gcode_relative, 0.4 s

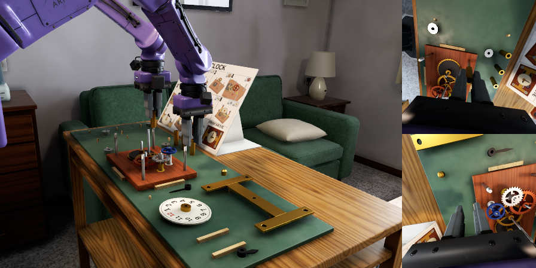R 561 -77 890, 0 0 -100, -100 0 0, 22. L 518 78 935, 0 0 -100, 100 1 0, 15. Base. Camera 109 -820 1179, 52 80 -30, 84 -54 3

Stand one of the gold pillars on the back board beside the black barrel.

T2 G91 G1 X0.4 Y0.1 Z-6.6 A0.0 B0.0 C0.0 S0.0
